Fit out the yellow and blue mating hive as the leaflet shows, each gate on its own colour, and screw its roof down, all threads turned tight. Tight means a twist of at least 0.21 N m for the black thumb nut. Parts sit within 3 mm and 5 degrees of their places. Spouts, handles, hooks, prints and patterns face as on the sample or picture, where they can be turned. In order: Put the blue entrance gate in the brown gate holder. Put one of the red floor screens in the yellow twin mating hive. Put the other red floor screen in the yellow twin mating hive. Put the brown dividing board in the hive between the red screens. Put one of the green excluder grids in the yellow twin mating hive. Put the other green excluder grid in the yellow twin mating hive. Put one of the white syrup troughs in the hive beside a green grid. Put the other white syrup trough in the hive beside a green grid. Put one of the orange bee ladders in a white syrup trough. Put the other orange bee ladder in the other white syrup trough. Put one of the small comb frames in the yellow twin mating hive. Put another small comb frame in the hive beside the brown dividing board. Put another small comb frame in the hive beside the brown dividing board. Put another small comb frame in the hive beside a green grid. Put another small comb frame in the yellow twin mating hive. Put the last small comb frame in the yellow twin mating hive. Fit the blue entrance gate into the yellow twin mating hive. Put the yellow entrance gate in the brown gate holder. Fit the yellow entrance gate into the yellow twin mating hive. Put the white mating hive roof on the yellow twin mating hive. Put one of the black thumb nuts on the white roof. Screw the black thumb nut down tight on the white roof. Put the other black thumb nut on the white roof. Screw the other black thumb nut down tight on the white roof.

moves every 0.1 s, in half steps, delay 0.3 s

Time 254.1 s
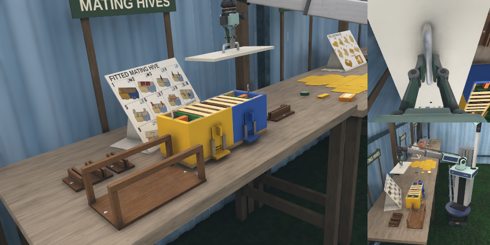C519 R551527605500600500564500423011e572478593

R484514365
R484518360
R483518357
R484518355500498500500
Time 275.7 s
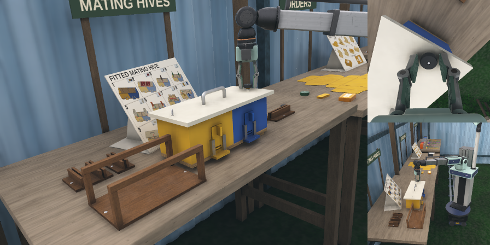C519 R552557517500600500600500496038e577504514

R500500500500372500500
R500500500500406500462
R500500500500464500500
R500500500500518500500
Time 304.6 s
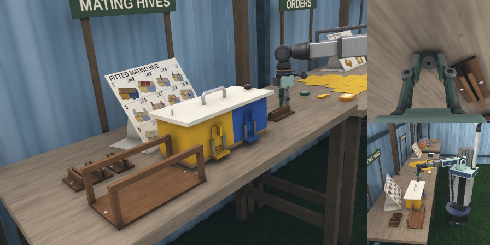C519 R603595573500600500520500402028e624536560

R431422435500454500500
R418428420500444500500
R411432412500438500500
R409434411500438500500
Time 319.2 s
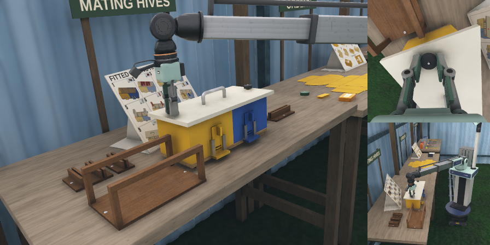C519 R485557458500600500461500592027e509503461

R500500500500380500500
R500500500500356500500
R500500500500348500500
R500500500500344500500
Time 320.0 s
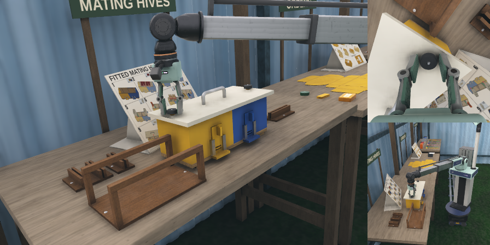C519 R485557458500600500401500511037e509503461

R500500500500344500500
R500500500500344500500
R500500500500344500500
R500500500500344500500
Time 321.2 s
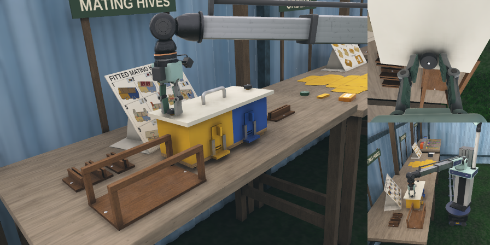C519 R485557458500600500585500447037e509503461

R500500500500344500500
R500500500500344500500
R500500500500348500500
R500500500500372500500
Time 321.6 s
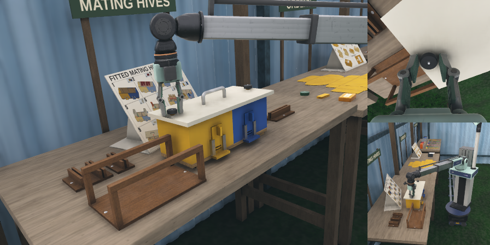C519 R485557458500600500594500533037e509503461

R500500500500406500463
R500500500500464500500
R500500500500518500500
R500500500500576500500
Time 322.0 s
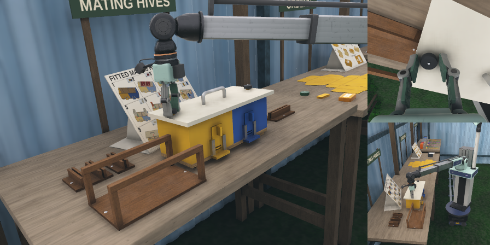C519 R485557458500600500537500593037e509503461

R500500500500618500500
R500500500500644500500
R500500500500654500500
R500500500500656500500
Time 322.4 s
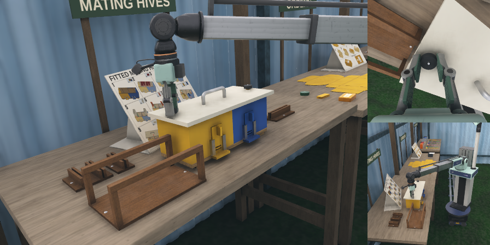C519 R485557458500600500541500591027e509503461

R500500500500656500500
R500500500500656500500
R500500500500656500500
R500500500500656500500
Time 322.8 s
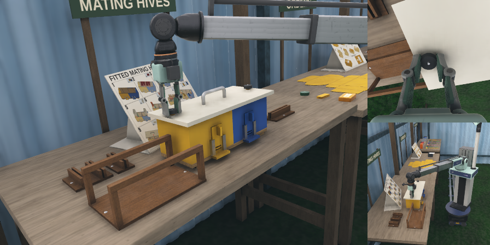C519 R485557458500600500593500538027e509503461

R500500500500656500500
R500500500500656500500
R500500500500658500500
R500500500500658500500
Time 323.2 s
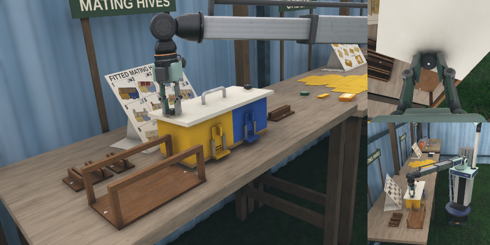C519 R485557458500600500587500451027e509503461

R500500500499658502500
R500500500499656502500
R500500500499656502500
R500500500500656500500
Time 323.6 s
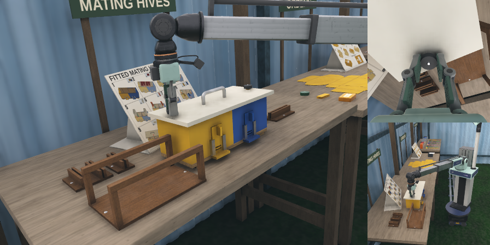C519 R485557458500600500516500401027e509503461

R500500500500656500500
R499500502500656500500
R499500502499656502500
R499500502499658502500
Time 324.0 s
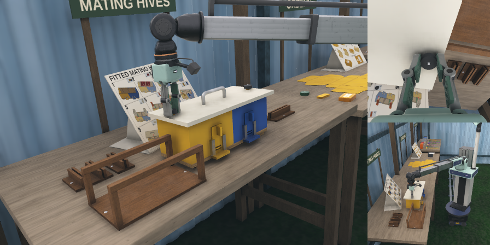C519 R485557458500600500433500426027e510503461

R500500500499658502500
R500500500499656502500
R500500500499652502500
R500500500499628502500
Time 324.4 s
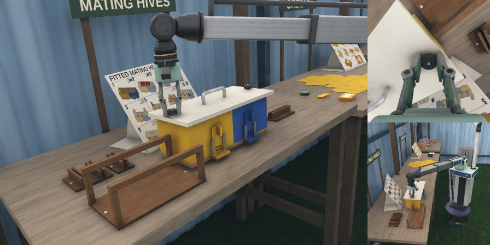C519 R485557458500600500400500506027e509503461

R500500500499596502500
R500500500500556500500
R500500500500528500500
hold
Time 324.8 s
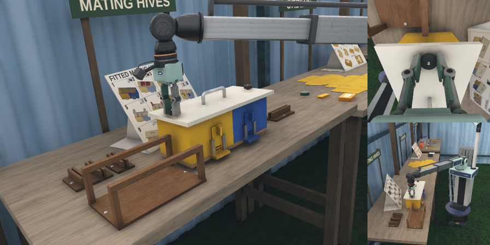C519 R485557458500600500445500584027e509503461

hold
hold
hold
R500500500500478500510
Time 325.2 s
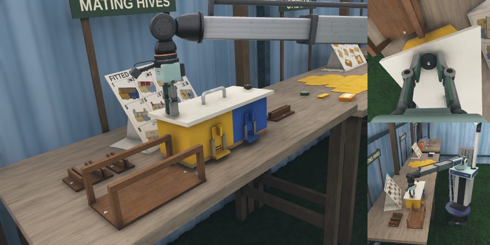C519 R485557458500600500461500592027e509503461

R500500500500452500500
R500500500500412500500
R500500500500380500500
R500500500500358500500
R500500500502348501500
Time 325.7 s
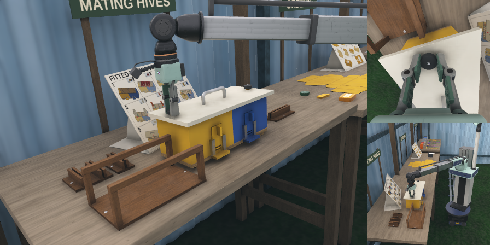C519 R485558458500600500448500585037e509503461

R500500500502344501500
R500500500500344500500
R500500500500344500500
R500500500500344500500
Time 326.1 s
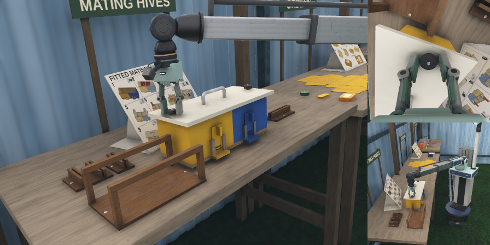C519 R485558458500600500406500533037e509503461

R500500500500344500500
R500500500500344500500
R500500500500344500500
R500500500502342501500
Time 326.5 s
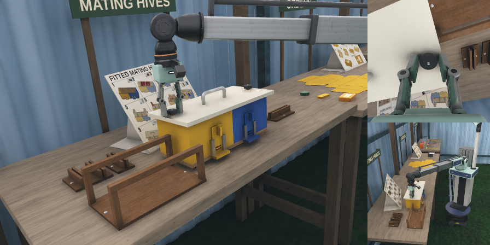C519 R485558458500600500422500438037e510503461

R500500500502342501500
R500500500502344501500
R500500500501344498500
R500500500501344498500
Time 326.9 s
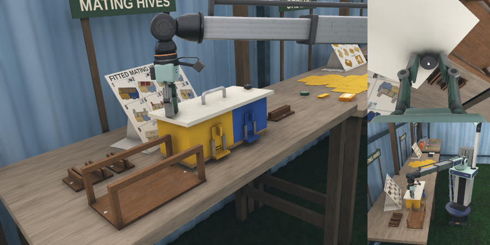C519 R485558458500600500489500401037e510503462

R500500500500344500500
R500500500500344500500
R500500500500344500500
R500500500502344501500
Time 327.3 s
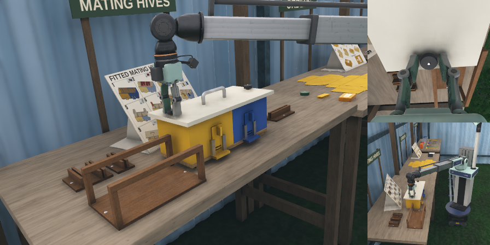C519 R485557458500600500571500429037e509503461

R500500500502344501500
R500500500500344500500
R500500500500342500500
R500500500500348500500
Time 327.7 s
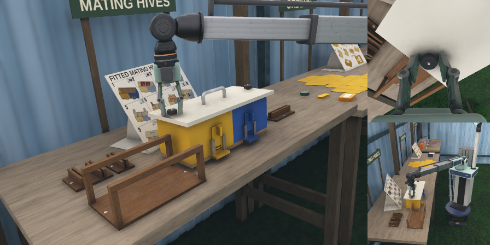C519 R485558458500600500599500511037e509503461

R500500500500372500500
R500500500500408500463
R500500500500464500500
R500500500500518500500
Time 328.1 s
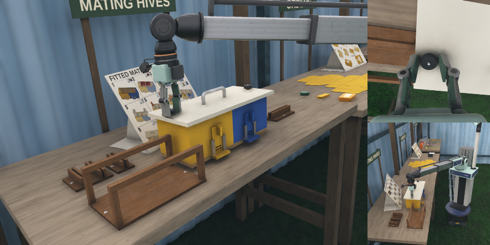C519 R485558458500600500545500590037e510503461

R500500500500576500500
R500500500500618500500
R500500500500644500500
R500500500500652500500
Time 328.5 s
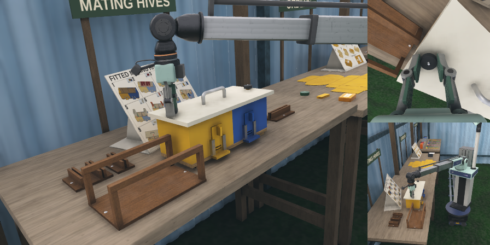C519 R485558458500600500523500597028e509503461

R500500500500656500500
R500500500500656500500
R500500500500656500500
R500500500500656500500
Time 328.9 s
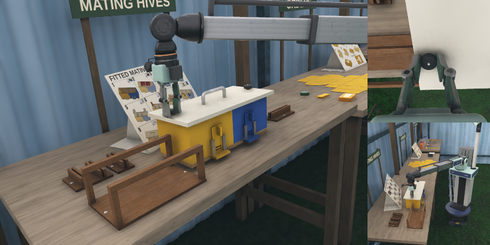C519 R485558458500600500582500557028e509503461

R500500500500656500500
R500500500499658502500
R500500500499658502500
R500500500499658502500
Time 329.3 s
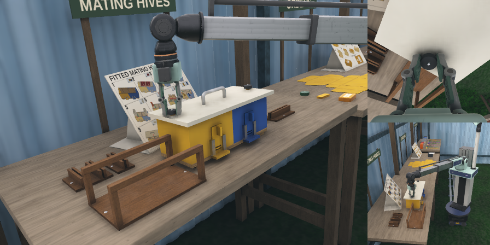C519 R485558458500600500596500472028e509503461

R500500500500656500500
R500500500500656500500
R500500500500656500500
R500500500500656500500
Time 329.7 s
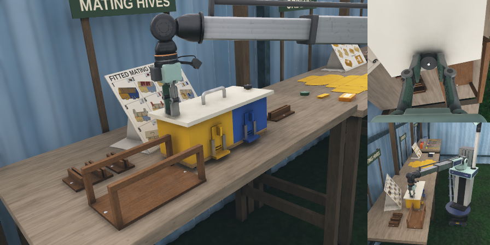C519 R485558458500600500538500407028e510504461

R499500502500656500500
R499500502499656502500
R499500502499658502500
R499500502499658502500
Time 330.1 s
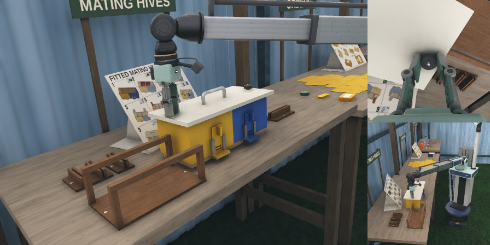C519 R485558458500600500451500413028e510504461

R500500500499658502500
R500500500499656502500
R500500500499656502500
R500500500500652500500
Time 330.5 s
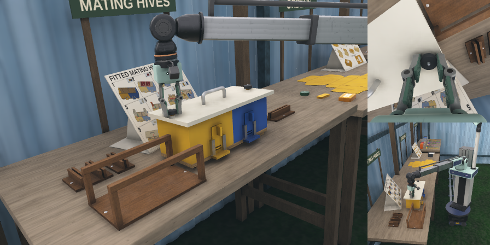C519 R485558458500600500401500484028e509504461

R499500502500628500500
R500500500500596500500
R500500500500556500500
hold
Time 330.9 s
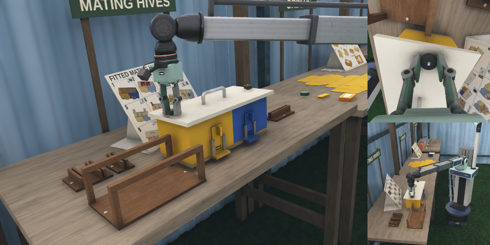C519 R485558458500600500433500574028e509504461

hold
R500500500500502500500
hold
hold
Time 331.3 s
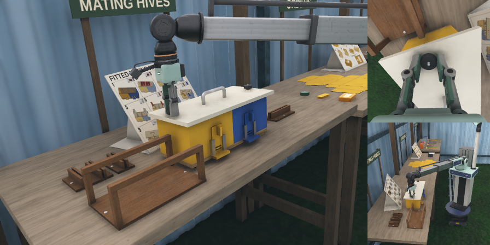C519 R485558458500600500460500592028e509504461

R500500500500500500510
R500500500500500500509
hold
hold
R500500500500490500500
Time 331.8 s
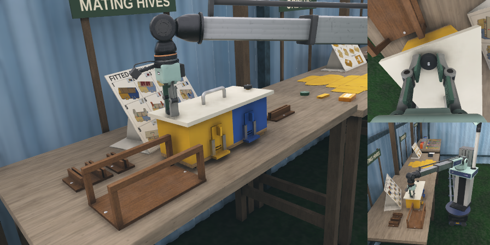C519 R485558458500600500461500592028e509504461

R500500500500470500500
R500500500500436500500
R500500500500400500500
R500500500500370500500
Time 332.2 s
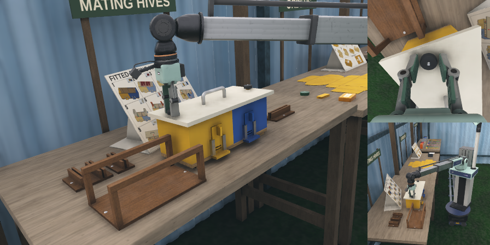C519 R485558458500600500460500592037e509504461

R500500500500356500500
R500500500500350500500
R500500500500348500500
R500500500500348500500
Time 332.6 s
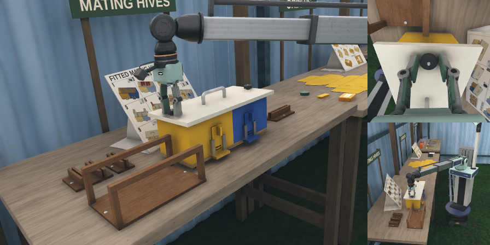C519 R485558458500600500416500554037e509504461

R500500500500348500500
R500500500500348500500
R500500500500348500500
R500500500500348500500
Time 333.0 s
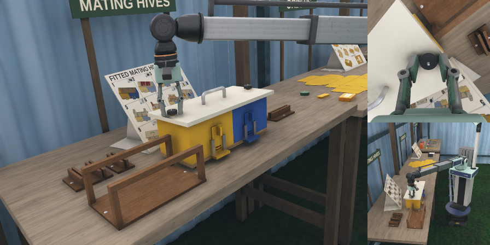C519 R485558458500600500402500481037e509504461

R500500500500348500500
R500500500500348500500
R500500500502348501500
R500500500502348501500
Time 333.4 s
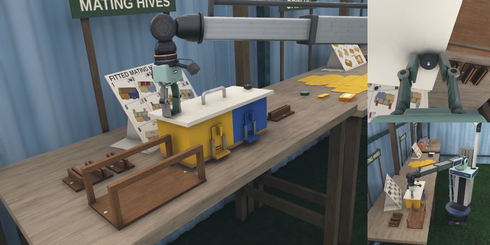C519 R485558458500600500451500413037e509504461

R500500500502348501500
R500500500500364500500
R500500500500390500500
R500500500500426500463
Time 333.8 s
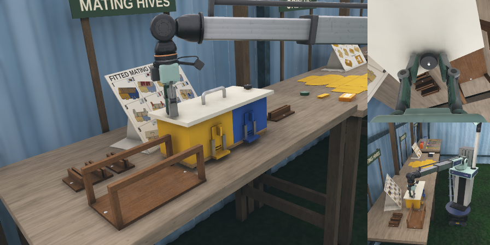C519 R485558458500600500535500406037e510504461

R500500500500460500500
hold
hold
hold
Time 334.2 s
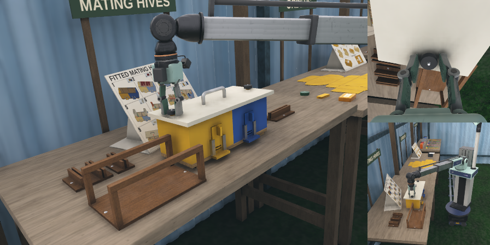C519 R485558458499600500588500452035e510504461

hold
R500500500500510500500
R500500500500530500500
R500500500500562500500
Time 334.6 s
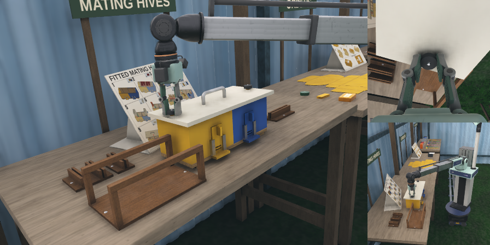C519 R485558458500600500590500456027e510504461

R500500500500598500500
R500500500500626500500
R500500500500640500500
R500500500500644500500
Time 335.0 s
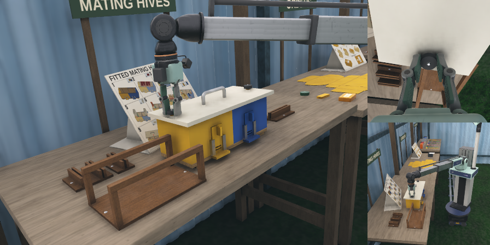C519 R485558458499600500578500438027e510504461

R500500500500646500500
R500500500498646499500
R500500500498648499500
R500500500499648502500
